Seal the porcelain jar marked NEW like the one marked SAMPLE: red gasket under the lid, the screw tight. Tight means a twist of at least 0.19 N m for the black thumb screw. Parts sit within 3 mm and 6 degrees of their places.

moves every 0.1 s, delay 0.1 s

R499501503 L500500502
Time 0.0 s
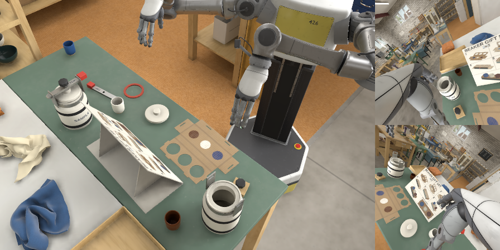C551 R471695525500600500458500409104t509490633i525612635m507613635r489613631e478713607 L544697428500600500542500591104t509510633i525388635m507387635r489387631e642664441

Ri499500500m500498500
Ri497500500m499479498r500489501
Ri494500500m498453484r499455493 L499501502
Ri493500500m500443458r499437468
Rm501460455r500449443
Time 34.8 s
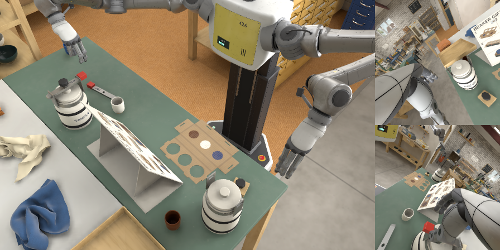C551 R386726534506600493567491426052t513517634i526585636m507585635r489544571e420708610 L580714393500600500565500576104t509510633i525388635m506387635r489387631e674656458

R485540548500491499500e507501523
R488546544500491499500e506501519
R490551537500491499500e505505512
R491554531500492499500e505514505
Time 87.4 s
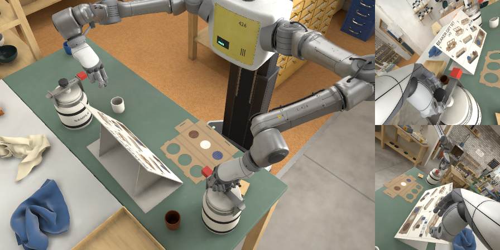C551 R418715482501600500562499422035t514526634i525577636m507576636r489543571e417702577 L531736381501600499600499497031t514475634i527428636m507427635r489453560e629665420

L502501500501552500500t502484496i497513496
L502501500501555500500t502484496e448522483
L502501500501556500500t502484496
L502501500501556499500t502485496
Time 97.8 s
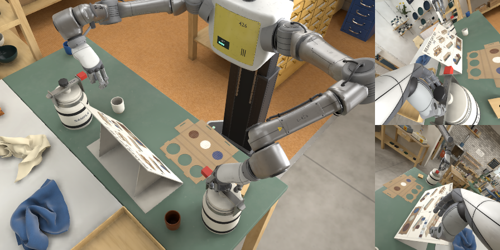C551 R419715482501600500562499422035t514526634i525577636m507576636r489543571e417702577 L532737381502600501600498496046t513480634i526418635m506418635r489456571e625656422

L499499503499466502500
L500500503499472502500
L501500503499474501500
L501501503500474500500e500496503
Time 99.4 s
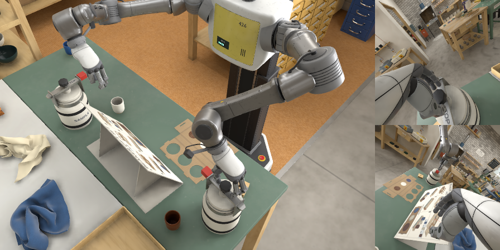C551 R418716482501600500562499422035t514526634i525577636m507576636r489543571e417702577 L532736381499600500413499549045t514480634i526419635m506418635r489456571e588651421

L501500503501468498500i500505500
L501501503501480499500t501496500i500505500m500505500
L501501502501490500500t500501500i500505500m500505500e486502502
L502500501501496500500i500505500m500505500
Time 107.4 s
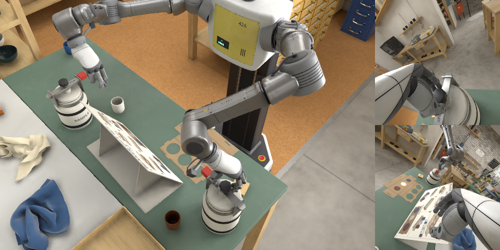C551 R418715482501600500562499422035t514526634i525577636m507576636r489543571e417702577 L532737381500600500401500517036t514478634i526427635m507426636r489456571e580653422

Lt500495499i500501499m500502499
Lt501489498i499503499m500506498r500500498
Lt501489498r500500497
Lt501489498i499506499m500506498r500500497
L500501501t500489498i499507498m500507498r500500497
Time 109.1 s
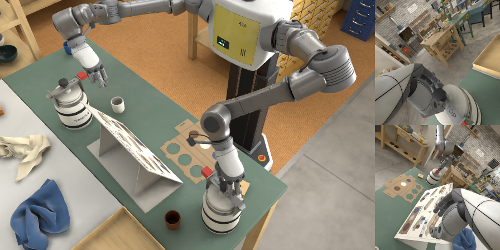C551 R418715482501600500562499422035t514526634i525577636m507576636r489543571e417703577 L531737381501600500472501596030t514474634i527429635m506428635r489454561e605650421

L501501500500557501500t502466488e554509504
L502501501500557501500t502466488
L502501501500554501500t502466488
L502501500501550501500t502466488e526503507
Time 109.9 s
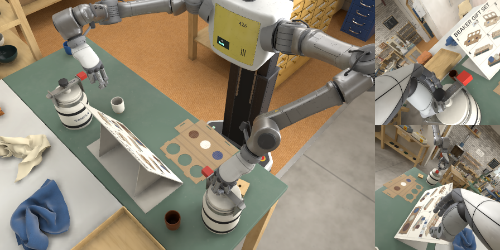C551 R418715482501600500562499422035t514526634i525577636m507576636r489543571e417703577 L531737382501600499591499541030t514474634i527429635m506428635r489454561e629652425

L502501498500532500500t502466488e501525490
L502501499501536500500t502466488i496518494e498536486
L502501499501539500500t502466488
L502501499501544500500t502466488
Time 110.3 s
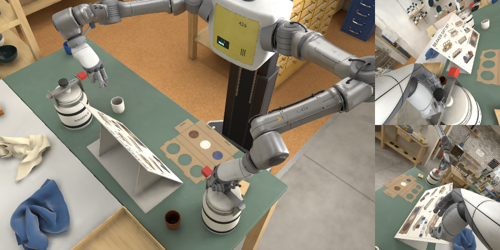C551 R418715482501600500562499422035t514526634i525577636m507576636r489543571e417703577 L531737382501600498598499482030t515474634i526428635m506427635r489454561e628663421

L502501500501551500500t502467488
L502501500502556500500t502467488
L502501499502557499500t502467488e439522485
L502501499501557499500t502467489m500519492
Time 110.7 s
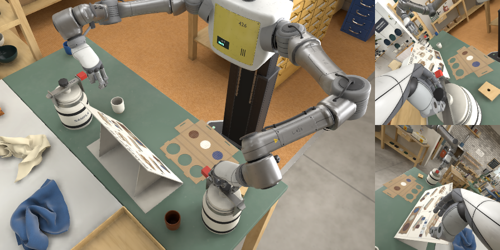C551 R418715482501600500562499422035t514526634i525577636m507576636r489543571e417702577 L531737382499600499554500416030t515473634i526427635m506427636r489454561e611673415

L501501500500557499500t501468489i497520494e433513495
L502501500500552498500t501468489e437507499
L502501500500543498500t501467489
L502501500500536498500t501468489
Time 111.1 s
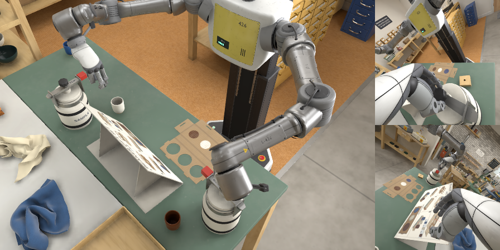C551 R418716482501600500562499422035t514526634i525577636m507576636r489543571e417702577 L532737382498600500493500400030t515473634i526427636m506427636r489454561e590677414

L502501500500533498500t501468489e468501505
L502501500499528499500t501467489e473493504
L502501500499522499500t501467489e480491505
L502501500500515499500t501468489
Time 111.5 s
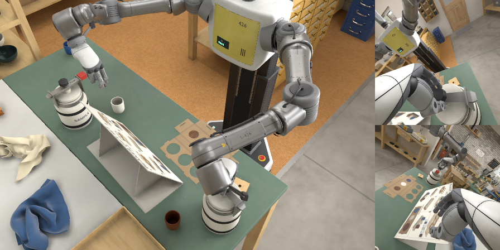C551 R418715482501600500562499422035t514526634i525577636m507576636r489543571e417702577 L532737382499600500454499411030t515474634i525427636m506427635r489454561e582675415

L502501500500508499500t501467488
Lt501467488i498521493m500518492
Lt501468489
Lt500468489
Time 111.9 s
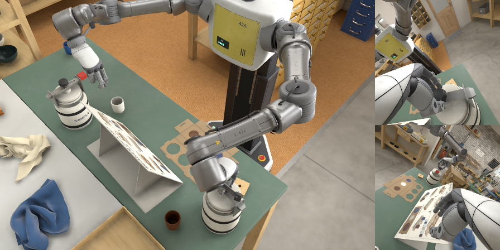C551 R418715482501600500562499422035t514526634i525577636m507576636r489543571e417702577 L532737382500600500449500414030t515473634i526427636m506427635r489454561e581675415

L502501501500500500500t500468489
Lt500468488
Lt500468488
Lt500468488
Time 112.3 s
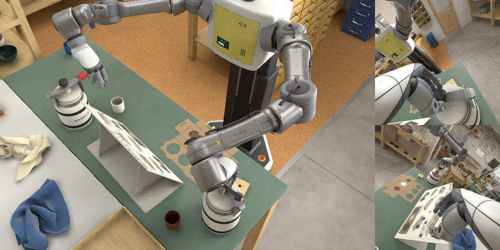C551 R418715482501600500562499422035t514526634i525577636m507576636r489543571e417702577 L532736382500600500450500414031t514474634i527427636m505427636r489454561e581675415

Lt500480495i498512497m500511496
Lt500497500i500502500m500502500
Lt500501500i500499500m500499500
hold
L501501501t500500499i500499500
Lt500501500m500500499
Lt499503500i500496500m500497500
Lt499506500i499491499m501492499r500502504
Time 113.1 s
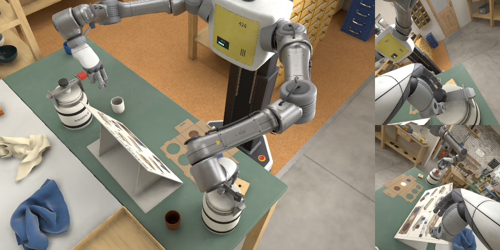C551 R418715482501600500562499422035t514526634i525577636m507576636r489543571e417702577 L532737382500600500449500414036t514477634i527424636m505424635r489454561e581675415

Lt499507500i499490499m501489500r500503507
Li499494500m501493500r500502507
Lt500502500r500500506
hold
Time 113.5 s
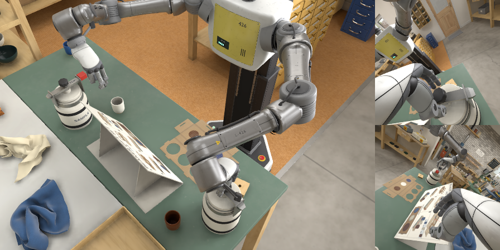C551 R418715482501600500562499422035t514526634i525577636m507576636r489543571e417702577 L532737382500600500449500414052t513483634i526415636m507415635r489456569e581675415

L501497501t500502500i500498500m500499500r500500502
L501489501500501500500e489489504
L501480502e489478508
L503472507e493473507
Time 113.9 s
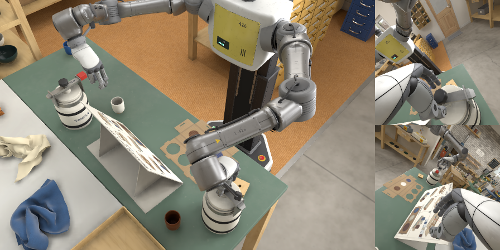C551 R418715481501600500562499422035t514526634i525577636m507576636r489543571e417702577 L532732381500600500448500414055t513485634i526413636m507414635r489456571e580670417

L507468513e505473507
L513468522e518473505
L516472527e525476505
L515476526r500500501
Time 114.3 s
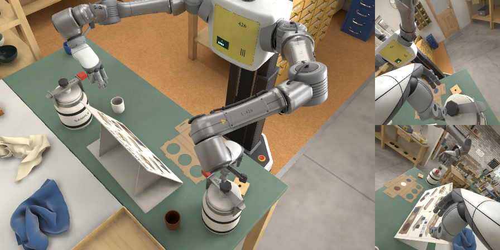C551 R418715482501600500562499422035t514526634i525577636m507576636r489543571e417702577 L537718391500600499448499414055t513485634i526413636m507414635r489456571e589657419

L512480522
L509486516
L506491511
L503496506
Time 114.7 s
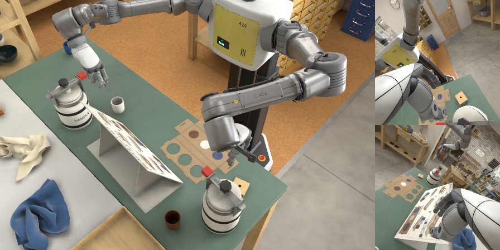C551 R418715482501600500562499422035t514526634i525577636m507576636r489543571e417703577 L540712397500600499448499414056t513485634i526413636m507414635r489456572e597652420

hold
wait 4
L502501501
hold
hold
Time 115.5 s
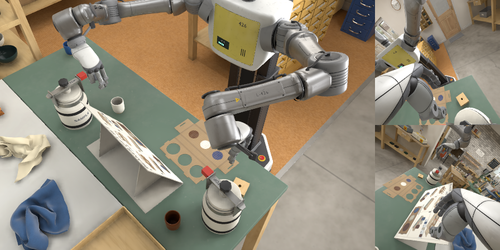C551 R418715482501600500562499422035t514526634i525577636m507576636r489543571e417703577 L540712397500600500448500414056t513485634i526413636m507414635r489456572e597652420

hold
hold
hold
hold
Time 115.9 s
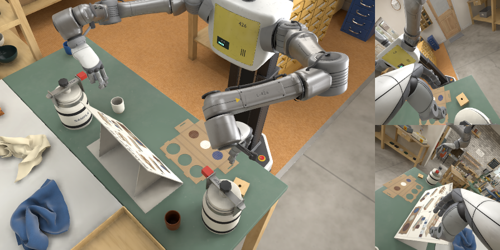C551 R418715482501600500562499422035t514526634i525577636m507576636r489543571e417703577 L540712397500600500448500414056t513485634i526413636m507414635r489456572e597652420

hold
hold
hold
hold
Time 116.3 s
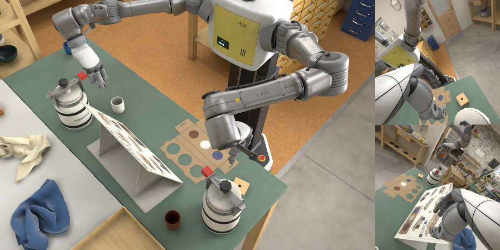C551 R418715482501600500562499422035t514526634i525577636m507576636r489543571e417703577 L540712397500600500448500414056t513485634i526413636m507414635r489456572e597652420

done
